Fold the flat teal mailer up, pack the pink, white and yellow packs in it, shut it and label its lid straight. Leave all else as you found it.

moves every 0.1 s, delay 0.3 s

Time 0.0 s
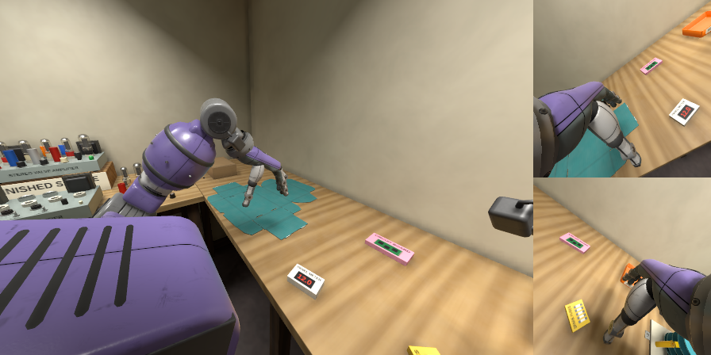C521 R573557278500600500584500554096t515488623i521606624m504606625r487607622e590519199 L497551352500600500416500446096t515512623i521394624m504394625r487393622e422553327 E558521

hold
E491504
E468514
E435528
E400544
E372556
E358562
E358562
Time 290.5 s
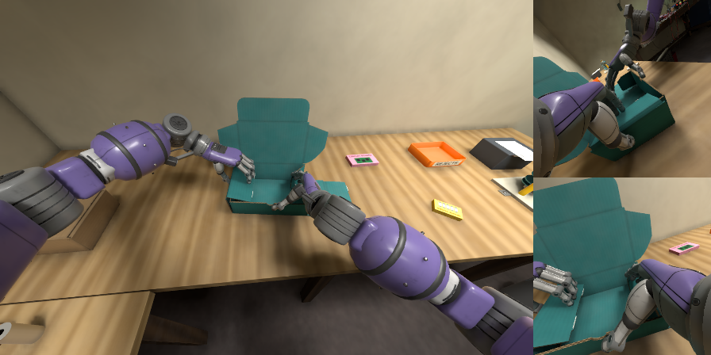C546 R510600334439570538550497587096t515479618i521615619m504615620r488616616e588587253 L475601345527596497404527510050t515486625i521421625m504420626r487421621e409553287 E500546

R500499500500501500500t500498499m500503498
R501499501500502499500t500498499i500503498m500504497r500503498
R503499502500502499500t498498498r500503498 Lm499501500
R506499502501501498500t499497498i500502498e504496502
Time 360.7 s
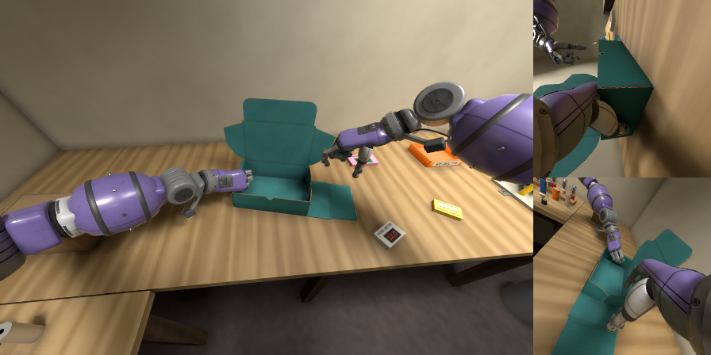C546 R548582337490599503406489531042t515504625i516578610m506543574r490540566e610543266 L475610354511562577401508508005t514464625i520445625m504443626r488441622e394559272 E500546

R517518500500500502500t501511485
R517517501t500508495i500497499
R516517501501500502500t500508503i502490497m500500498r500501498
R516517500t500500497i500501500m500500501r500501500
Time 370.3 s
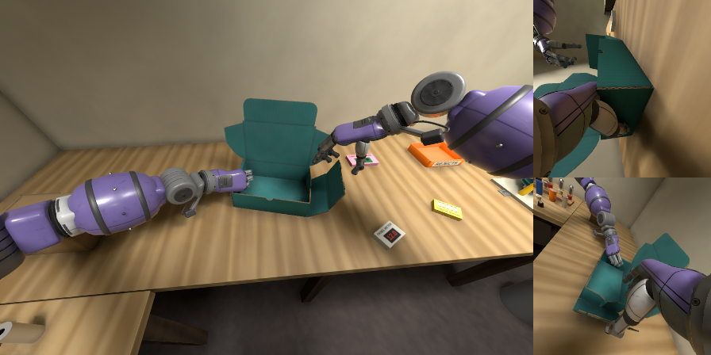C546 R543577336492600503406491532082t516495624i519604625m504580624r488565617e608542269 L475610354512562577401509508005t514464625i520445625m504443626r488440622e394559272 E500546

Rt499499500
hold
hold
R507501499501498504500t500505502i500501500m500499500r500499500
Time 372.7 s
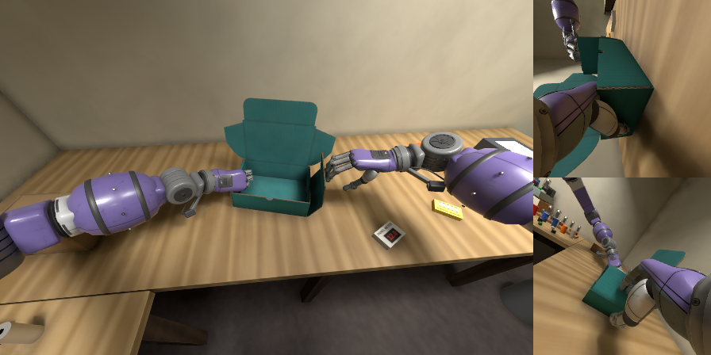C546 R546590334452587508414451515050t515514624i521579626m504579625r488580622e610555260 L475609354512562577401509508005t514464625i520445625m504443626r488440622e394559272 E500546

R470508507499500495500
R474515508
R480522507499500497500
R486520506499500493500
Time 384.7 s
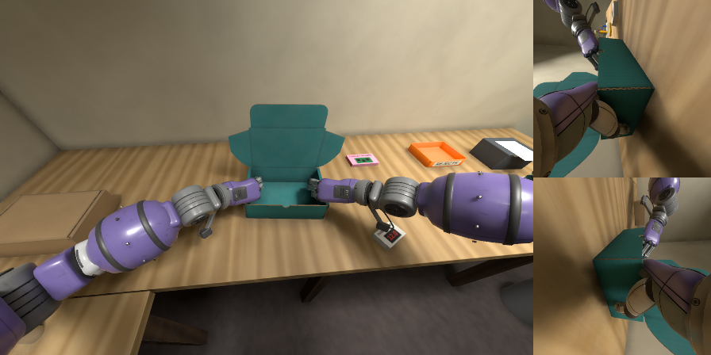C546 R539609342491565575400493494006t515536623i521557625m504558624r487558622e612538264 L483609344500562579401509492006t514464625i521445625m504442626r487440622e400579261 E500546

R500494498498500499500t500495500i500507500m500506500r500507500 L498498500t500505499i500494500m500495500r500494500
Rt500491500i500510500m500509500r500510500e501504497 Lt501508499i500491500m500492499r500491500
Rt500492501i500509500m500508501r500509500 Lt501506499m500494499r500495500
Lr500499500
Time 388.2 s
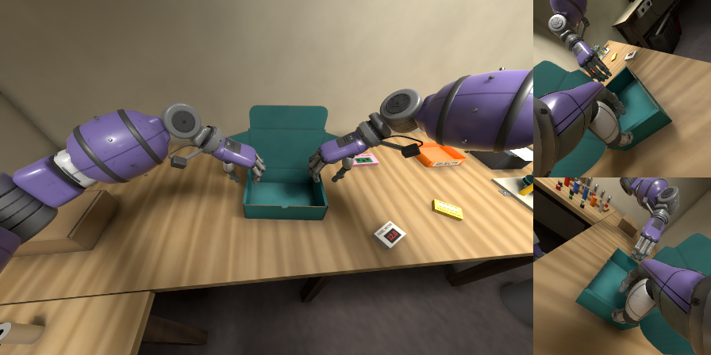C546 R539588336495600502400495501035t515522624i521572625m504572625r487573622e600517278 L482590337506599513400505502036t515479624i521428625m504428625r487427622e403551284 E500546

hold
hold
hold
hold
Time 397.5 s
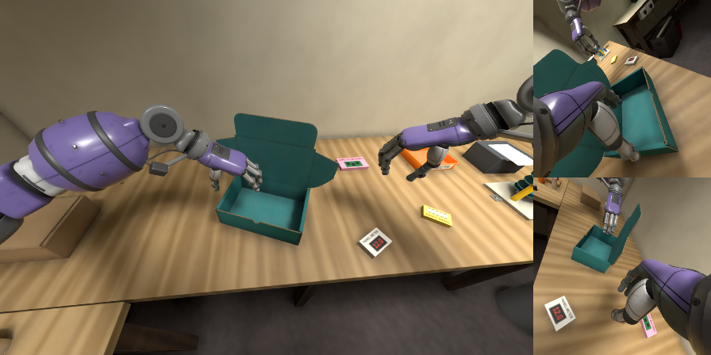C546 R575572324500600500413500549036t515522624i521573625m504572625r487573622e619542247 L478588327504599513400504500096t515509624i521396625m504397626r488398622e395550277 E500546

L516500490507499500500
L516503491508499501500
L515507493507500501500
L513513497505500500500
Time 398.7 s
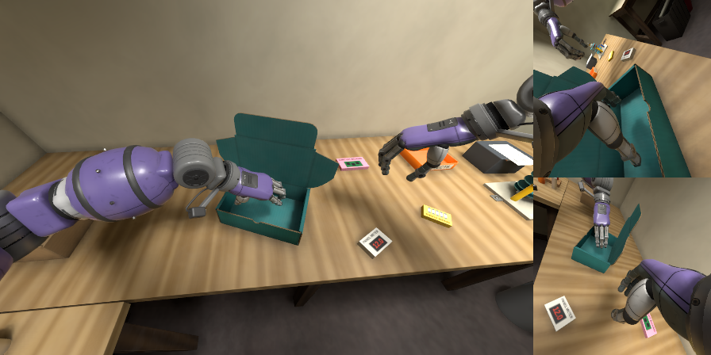C546 R575572324500600500413500549036t515522624i521573625m504572625r487573622e619542247 L492599323502594534400502499096t515512623i521396625m504394626r487393622e399556279 E500546

L502515505
L501512504
L501511504
L501509504
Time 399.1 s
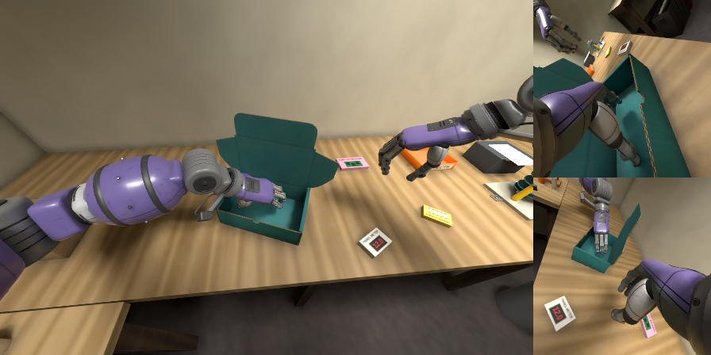C546 R575571324500600500413500549036t515522624i521573625m504572625r487573622e619542247 L493606325502594534400502499096t515512623i521396625m504394626r487393622e401560279 E500546

L501508503
L500507501
L500507500
L500507500
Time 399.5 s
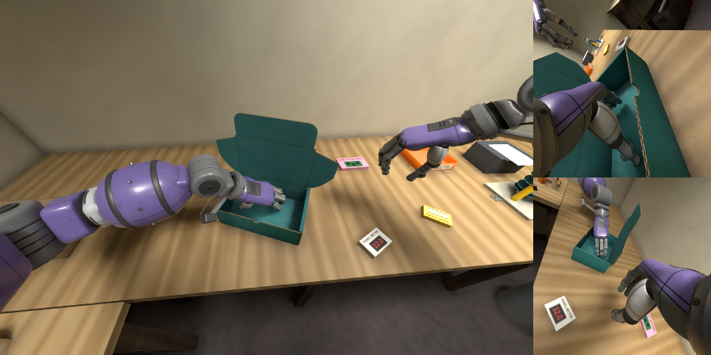C546 R575571324500600500413500549036t515522624i521573625m504572625r487573622e619542247 L493611327502594534400502499096t515512623i521396625m504394626r487393622e403562279 E500546

L500506500500499500500
L500504502500496500500
L501503504500492500500
L501503506500489500500t502500500i501498499
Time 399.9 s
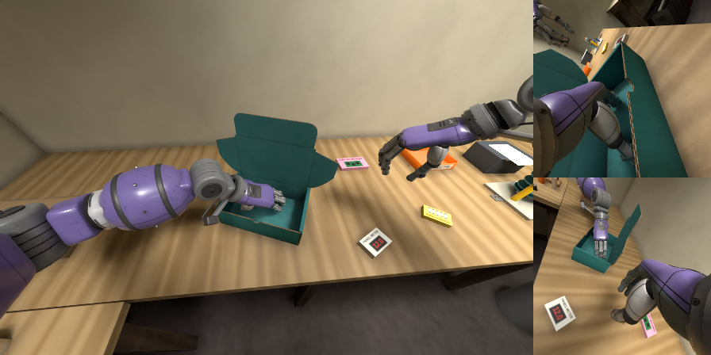C546 R575571324500600500413500549036t515522624i521573625m504572625r487573622e619542247 L493614328502594534400502499096t515512623i521396625m504394626r487393622e403563278 E500546

L501503507500488500500t503500500
L501503507500489500500
L501503507500488500500t504499501
L501503507499488501500t505499501i499497499
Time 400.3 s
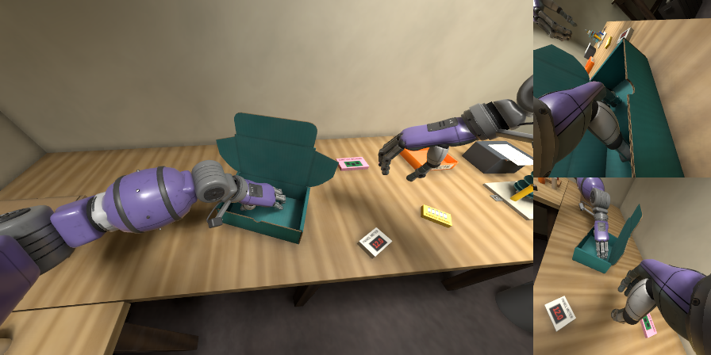C546 R575571324500600500413500549036t515522624i521573625m504572625r487573622e619542247 L494614329499594534401503490096t513513623i521395624m504394626r487393622e404565278 E500546

L501503506499489501500
Lt506499501i499497499
L499503502500497500500
L499503500
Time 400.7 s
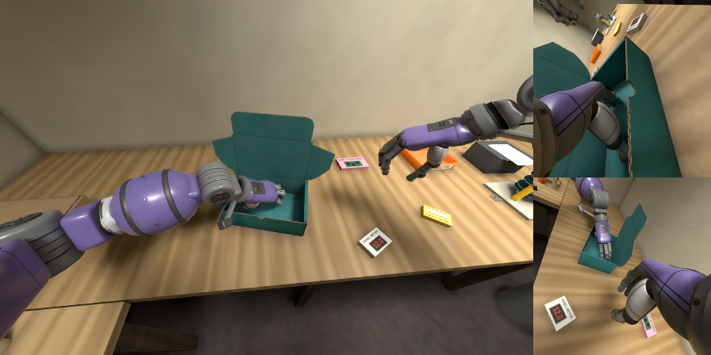C546 R575571324500600500413500549036t515522624i521573625m504572625r487573622e619542247 L494614331494594534403503475096t513513623i522395625m504394626r487393622e407567278 E500546

Lt505498501i499500500
R499501501t500497500i500503500m500503500r500503500
R495505506499497502500t500491500i500509500m500509500r500509500 L500504500
R490510512498493505500t500486500i500513500m500514500r500514500 L500506500500499500500i500501501
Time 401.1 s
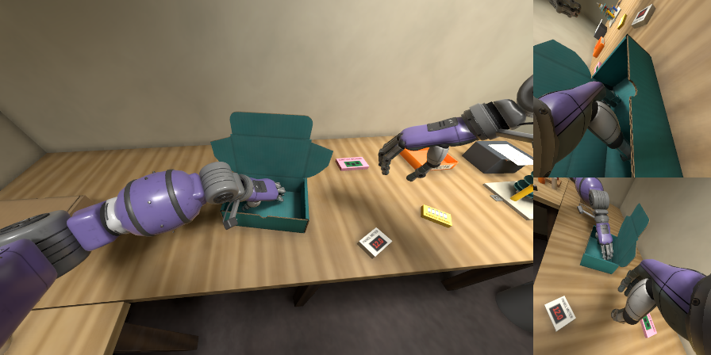C546 R575571324500600500413500549036t515522624i521573625m504572625r487573622e619542247 L494614333492594533405502470096t514513623i521392623m504394626r487393622e408568278 E500546

R485515518497489508500t500483500i500516500m500516500r500516500 L499506501500497500500t505498501
R482518522497487509500t500482500i500517500m500517500r500517500 L499506501500494499500i501502501
R481519524497487509500t500487500i500513500m500513500r500513500 L499506502500492499500t506497501
R482519523496487509500 L499506502499491499500i500503501
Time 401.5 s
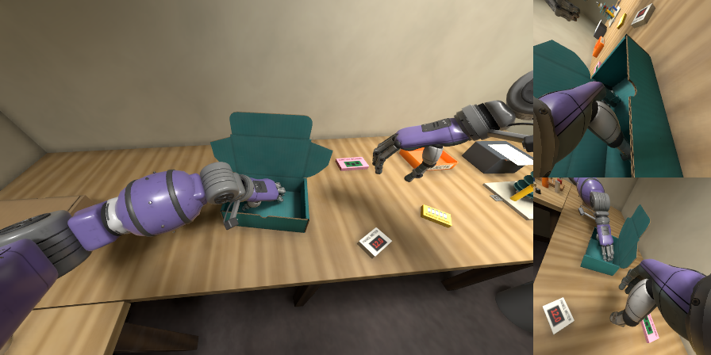C546 R573573326497600499411498545053t515513624i521581625m504581625r487582622e617545251 L494614333491594533405502469096t514513623i520393624m504394626r487393622e408569279 E500546

R483517520497488508500 L499506502499491500500t508496501
R486513516498491506500t500499500 L499506502499492500500t510496502i499504502
R493507509499495503500 L499506501500494500500t510495502
R498503504 Lt511495502i499505502
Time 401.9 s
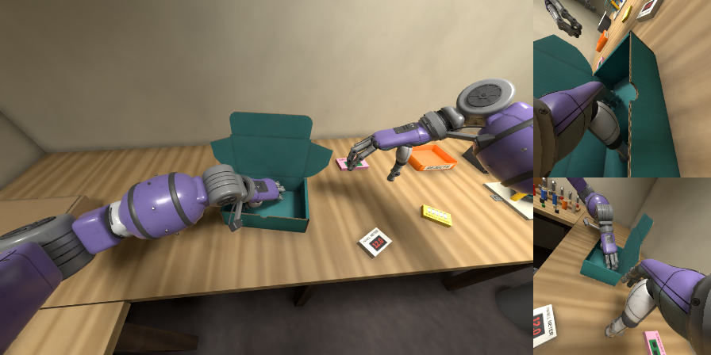C546 R565581335485598492405488529089t515495624i521599625m504599625r487600622e607553265 L494614333489594533408503461096t512514622i522392623m504394626r487393622e409570278 E500546

hold
Lt512494502
R500500502500501500500 Li499504502
R501501508500504500500 L499508499t512493502
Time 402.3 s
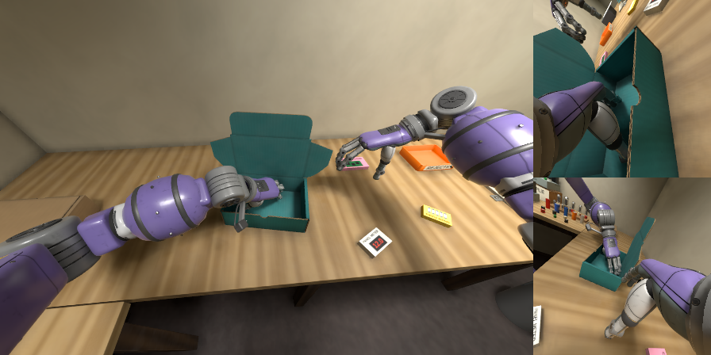C546 R561584339480597488404482520090t515494624i521600625m504599625r487600622e601555272 L494614334487594532411503455096t512514622i522393624m504394626r488394622e411572278 E500546

R500503515500507500500 L499509499t512493502r498499500
R490503517500508500500 Lt513492502i499504501
R478503515500506500500
R470501510500504500500 L498509500t514492502
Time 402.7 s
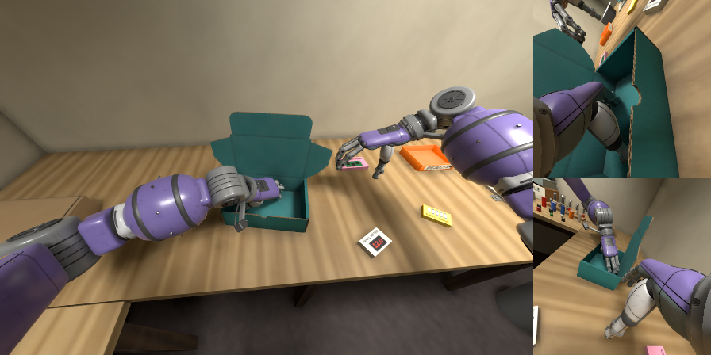C546 R561585341479597489404482523090t515494624i521600625m504599625r487600622e601555272 L494614334487594533410503456096t513514622i521394624m504394626r488394622e411572278 E500546

R471501504501501500500 Lt514493502
R482501490503496500500 Lt513494501i500503501
R492502478505491501500e512503485 Lt513495501r498498499
R493502473507488502500
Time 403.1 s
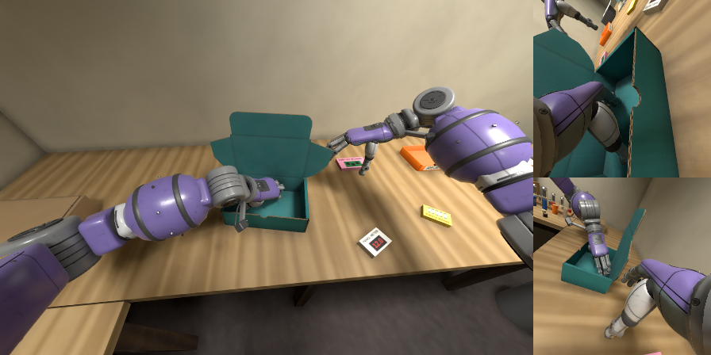C546 R552585346479597490406482531090t515494624i521600625m504599625r487600622e598557275 L494614334487594533410503456096t514514622i520395624m504394626r488394622e411572278 E500546

R487503475508488502500 Lt515495501r498497499
R478503478508491502500i502500500 L498510499499498499500t515495501i500502501
R474502483507496501500 Lt514495501
R472500485509499497500i503502500 Lt513495501
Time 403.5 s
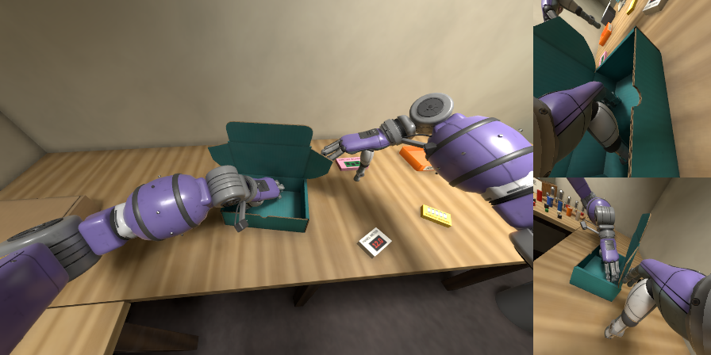C546 R547586338478598496404479518090t515494624i519599625m504599625r487600622e600558271 L494614334486594532410502456096t514514622i520395624m504394626r488394622e411572278 E500546

R473499487512501492500 Lt511495501i501503501r498496499
R472498492513501489500m502505500 Lt508495501
R472497500513501489500i499500500m501504500r501503499 Li502503501
R474497510510501491500m500501500 Lt503495501
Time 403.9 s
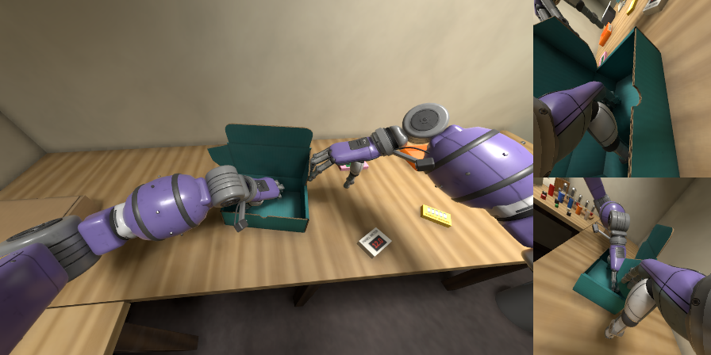C546 R537586331483598510402482511089t515494624i522599626m503597626r487597623e604561265 L494614334487594532410503456096t515514622i520394624m504394626r488394622e410572278 E500546

R480498514506501495500r500504498 Lt505495501
R497500505501500500500
R515501493496499504500r499504499 Lt505495502
R525503491491499508500 Lt506496502i503504502
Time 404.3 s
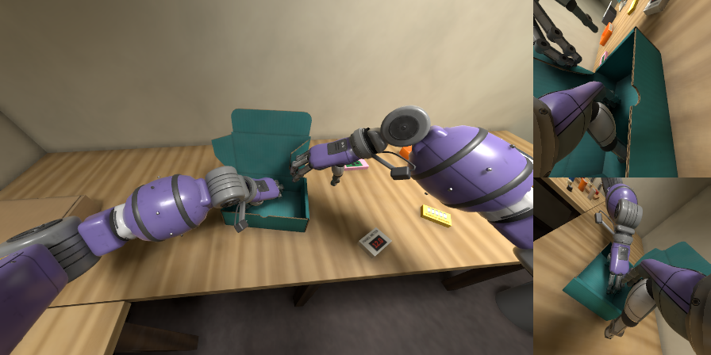C546 R528585332495597523401492511091t515494624i521599626m504600626r488597622e602561268 L494614334487594532411503455096t513513621i520393624m504394626r487393621e411572278 E500546

R525504497488499510500 Lt504495502i503505502
R522504498487498511500 Lt507496502
R518504492488498510500 Lt502495501
R512502477493498506500e514496481 Lt507495502
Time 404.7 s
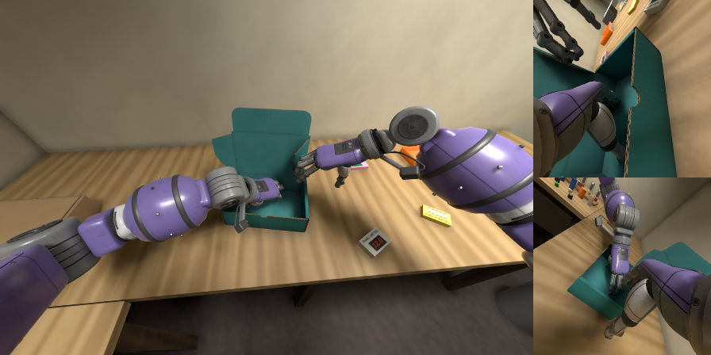C546 R533586330488598516402486510091t515494624i521599626m504600625r488601621e603561266 L494614334487594532411503455096t512513622i520393624m504394626r487392621e410572278 E500546

R505501463497499502500r500499500e521491471 Lt504494502r499498499
R500501461r500498501e521489469 Lt507495502
R499501468 Li503504502r500498499
R499500483 Lt507495501
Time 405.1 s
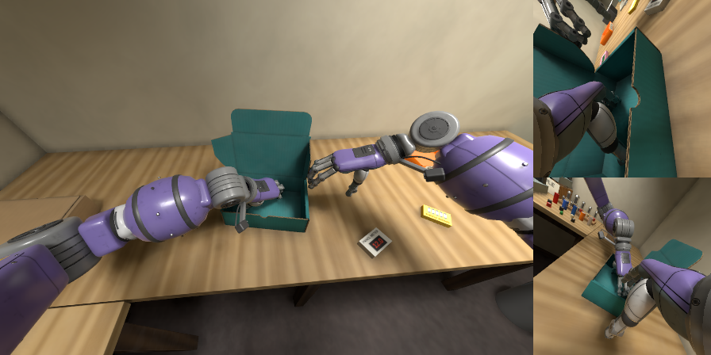C546 R539587323476597503403476510091t515494624i521599626m504600625r487602621e606561261 L494614334487594532411503454096t512514621i521394624m504394626r487393621e411572278 E500546

R499500494 Lr500499500
hold
R500501501
hold
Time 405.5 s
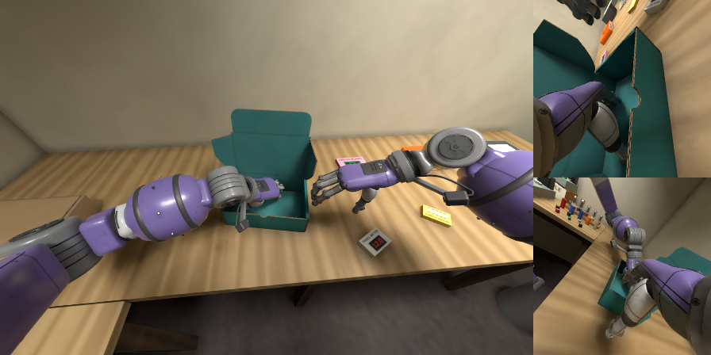C546 R539587312476597503403476510090t515494624i521599626m504600625r487600622e613557251 L494614334486594532411502454096t513513622i521394624m504394626r487392621e411572278 E500546

hold
Lr499500500
hold
Li502505501
hold
Lr500500501
hold
L498510500i502503501
Lr499500500
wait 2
Li502502500r499500499
Li502501500
Li502500500
hold
Lt505494501i502499499
hold
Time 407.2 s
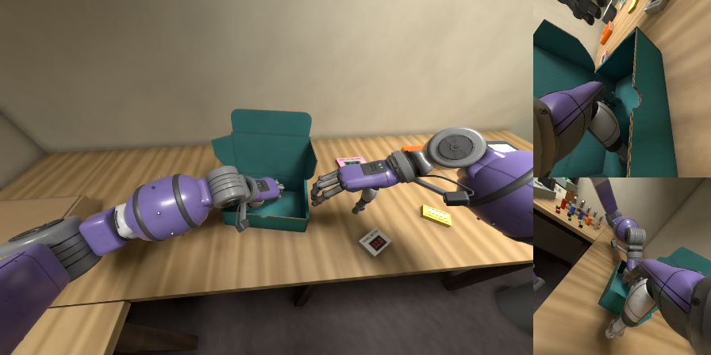C546 R539587312476597503403476510090t515494624i521599626m504600625r487600622e613557251 L494614334486594532411502454096t513514621i521395624m504394626r487393621e411572278 E500546

Lt505494502i502499499
Li502499499
Li502498499r501500500
hold
Lt506494501i502497498
hold
Li502497498
Li502497498
Li502497498
Li502497498
hold
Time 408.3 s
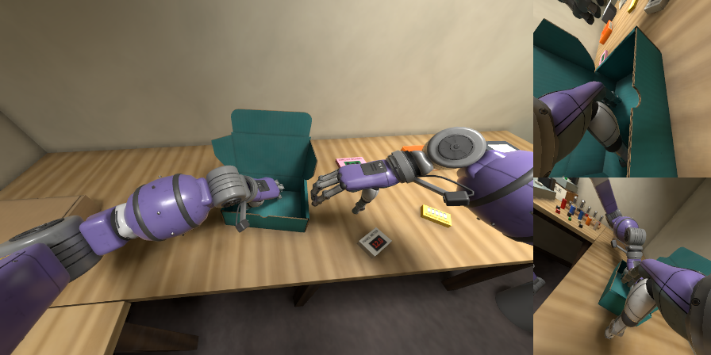C546 R539587312476597503403476510090t515494624i521599626m504600625r487600622e613557251 L494614334486594532411502454096t513513621i521393624m504394626r488393621e411572278 E500546

hold
Li502496498
hold
hold
hold
hold
Li501496498
hold
hold
hold
hold
hold
hold
Li502496498
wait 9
L499503499
L499496497500500499500
L499483494e494491502
R498500501t500497500i500503500m500503500r500503500 L499468491t502499501i500498499
R487500503503503498500t500494499i500506499m500507500r500507500 L497455489t497503501i499501501
R474501506505507495500 L493451488499501499500t497497502i499504502m500503500r500504500
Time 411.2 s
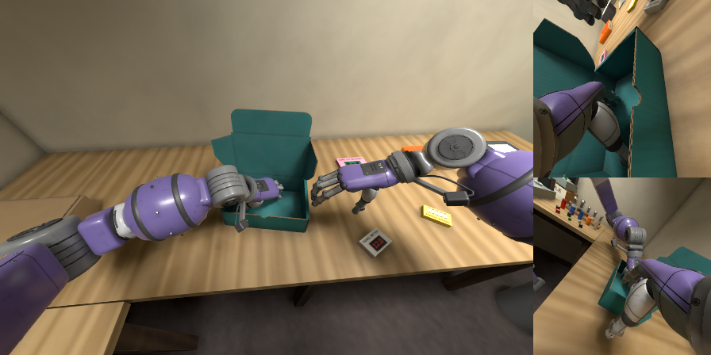C546 R539587311476597503403476510090t515494624i521599626m504600625r487600622e613557250 L494613332485594531411501454096t518509622i522392623m504394626r488393621e410570278 E500546

R462502508507510492500 L477458494495504497500i499506502m500505500r500506500
R453502510509512490500 L461469500491508495500t499496501r500506500
R449501511510512489500 L448482506488511493500i500504500m500504500
R448501511511512489500 L444488509487512491500t499493501i500501500m500501500
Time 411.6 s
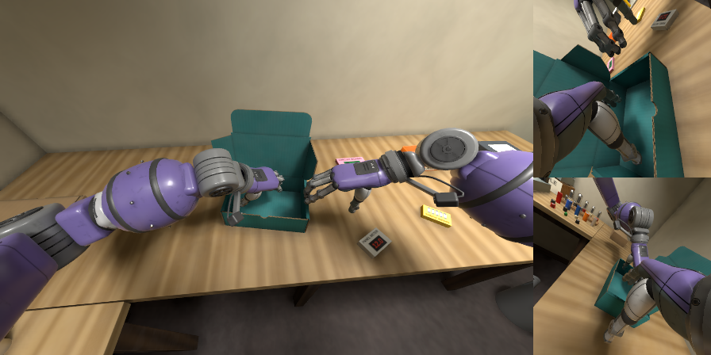C546 R532587314481598508403480515096t515489623i521604625m504606626r487606622e610559255 L492595328487594531411503455096t516508624i522395625m504395626r488396621e404562280 E500546

R450502512511512490500 L446491511487511491500t499500500i500497499m500501500
R452505513510512491500 L449492510488510492500t500498501i500495499m500501500
R464519516508510493500 L452493509488510492500t500490501i500501500m500504500
R477535518505507495500 L453493509488511492500t500501499i500500499m500501500
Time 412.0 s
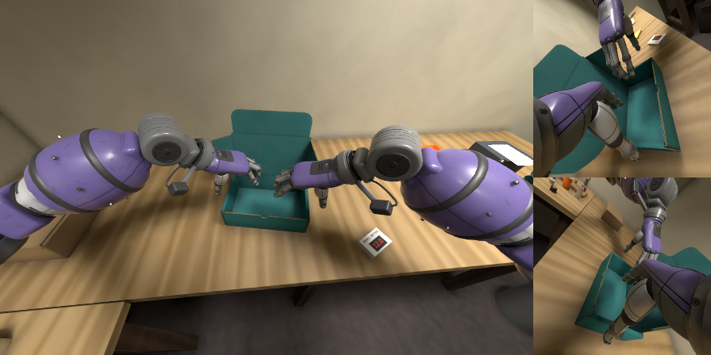C546 R515588318497598521404491528096t515488623i521604625m504607626r487607622e601564266 L474588329498598518406505467088t515505625i521403627m504399625r488400621e393555273 E500546

R492545518502503497500 L455494511489511493500t500496500i500501500m500502500
R499547517 L456495515490510494500t500508499i500498499m500499500
R503541514 L462498523492507495500t500505499
R503531510 L471501530494505497500
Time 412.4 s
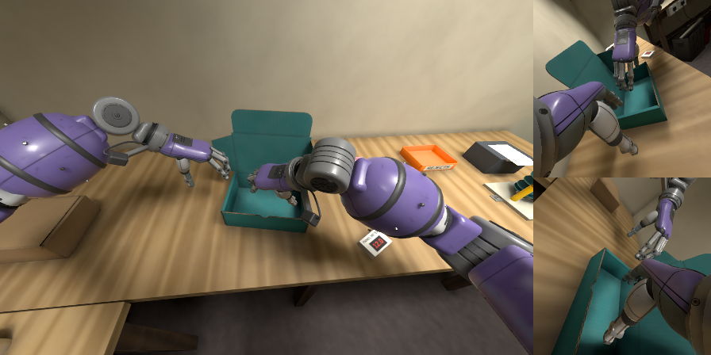C546 R500594325511594531409497540096t515488623i521604625m504607625r487607622e584572277 L455585333511599501403511480081t515498626i521403626m504402625r488400621e388552268 E500546

R502522506 L482503538496503499500
R501515502 L495505541
R500511500 L509506538
R500510500 L520505532
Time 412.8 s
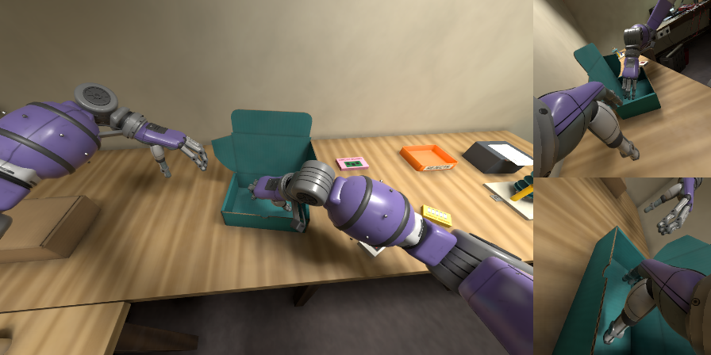C546 R500610330512594532409498541096t515488623i521604625m504607625r487607622e582577273 L439584341519597488402518489089t515505625i521401626m504401625r488400621e394551276 E500546

R501509500i501502499 L530503518
Rt503501501 L533502504501501501500e505504502
Ri502503499 L519503488503505500500e484511488
Rt504502501i503504499 L504503477505509498500
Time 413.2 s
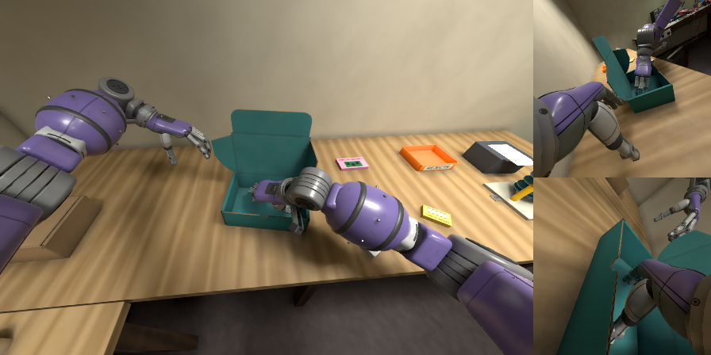C546 R500614331511594533409497541096t513486622i520604625m504607625r487607622e581579273 L442585357520597486402518490090t515506624i521401626m504401625r488400621e414545293 E500546

L501502472507511497500
Rt505502501i503504499 L508503472507512496500
Ri503504499 L517502474507509496500
Rt506503502 L522502478507504497500i503498500
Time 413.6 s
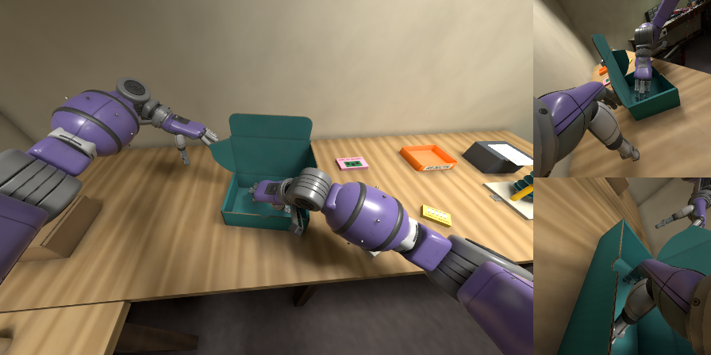C546 R499614331511594533409497541096t513487622i520604625m504607625r487607622e581579272 L449586352519597488402519496090t515506624i520401625m504401625r488400621e408548289 E500546

L523500480510500502500
L524499483513498505500i503496499
L526498488515498508500i500499499m501496499e486497487
Rt506504502 L527497495515499508500i499500500m501495499r500497500
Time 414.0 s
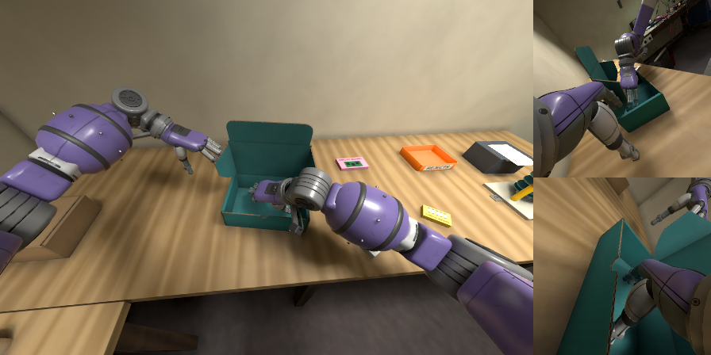C546 R500614331512594533409497541096t513487622i521606624m504607625r487607622e581579272 L454587342522597497403523509088t515506624i520403626m504402626r488400621e400554281 E500546

L527497504512500506500i499501500m500499500r500495500
Ri503501500 L522499509507500503500r499495499
Rt507504501i502500500 L503500504501500500500r499495499
L484501496495500498500
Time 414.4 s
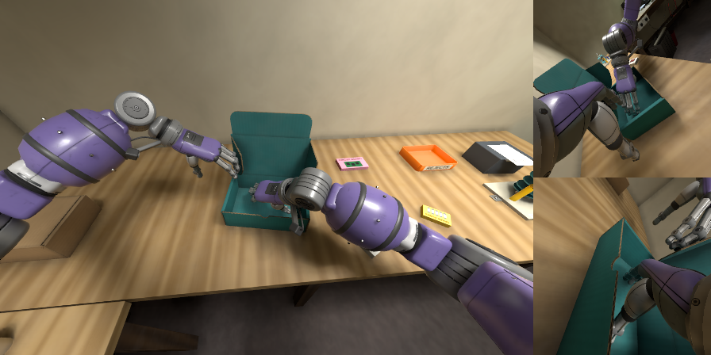C546 R500614332512594533409497541096t514487622i521607624m504607625r487607622e582579272 L463586338513598517401511510090t515506624i521400625m504400625r488403622e395554276 E500546

Ri502499500 L473502496490501495500
R501509499500500501500t507505502 L475503502486502492500r499499500
Ri502500500 L478504503485502491500r499500500
Rt508507503 L481504496486502492500
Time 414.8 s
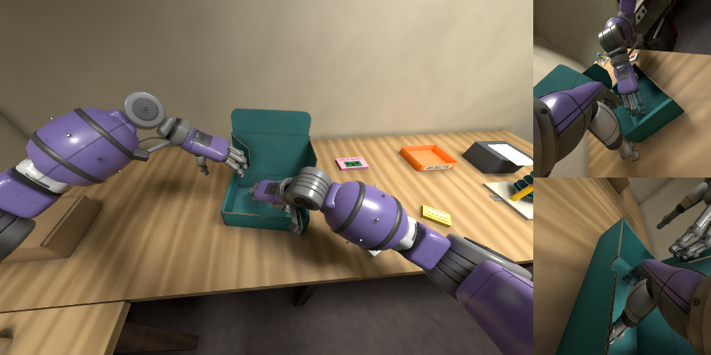C546 R500614331513594532409498541096t514486622i521607624m504607625r487607622e581579273 L465586338511597520401509510090t515506624i521401625m504400625r488398621e395554276 E500546

L485502479491502495500r499501500
L488501464r500502500
R502508499t508507503 L491501461e472495469
L493500468r501501500
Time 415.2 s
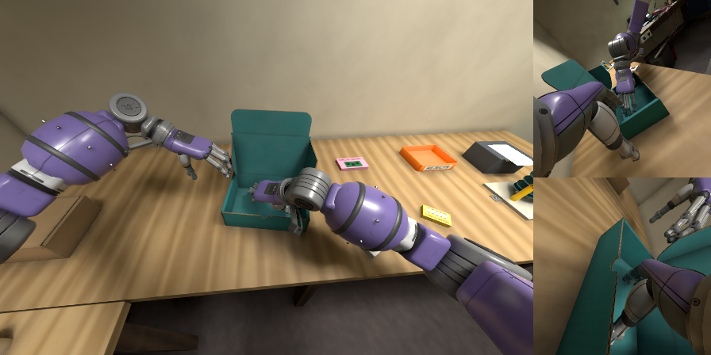C546 R499614331512594533409497541096t514486622i521606624m504607625r487607622e581579272 L457587337523597501403523510090t515506624i521401625m504401625r487398621e396555276 E500546

Rt509508503 L497500482
hold
Ri501500500 L500501500
hold
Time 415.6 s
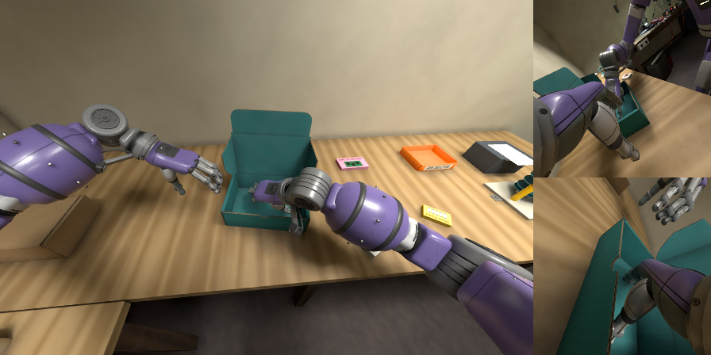C546 R500614331512594533409497541096t514487623i521606624m504607625r487607622e581579273 L452587322524597498404524510090t515506624i521401625m504401625r487400621e385554264 E500546

R501506499t505509503i500496502m500497500r500498500
R501494499t502512502i500491502m500491500r500492500
R501479499t501514502i500488502m500488500r500489500
R501460499t500511501i500488501m500489500r500489500e504483512
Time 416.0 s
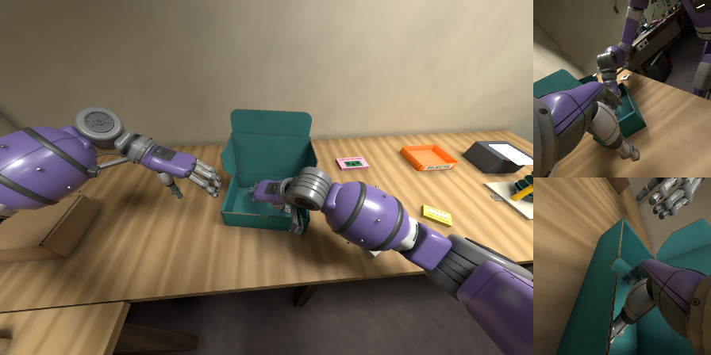C546 R500614331512594533409498541096t514487623i521606624m504607625r487607622e581579273 L452587321524597497404525510090t515506624i521401625m504401625r488400621e385554263 E500546

R502450496t499505501i500497501m500499500r500495500
R510450488497502502500t500524500i500487501m500494500r500495500 L500500500
R519459479493503503500t500500499i500499499m500496500
R529472471490505504500t500495498i500503498
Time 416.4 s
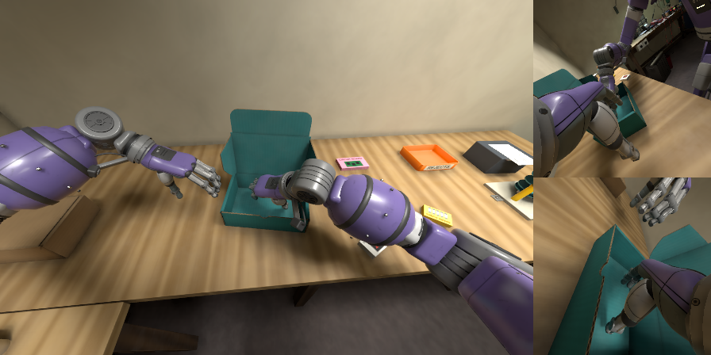C546 R500603330512594532409497541077t515501625i521593626m504593625r487594622e583573276 L452587321524597497404525510090t515506624i521401625m504401625r488400621e385554263 E500546

R536483467489506505500t500492499i500506499
R543491470489509505500t500497500i500499500
R548493477491513505500t500499500
R549497488494517503500
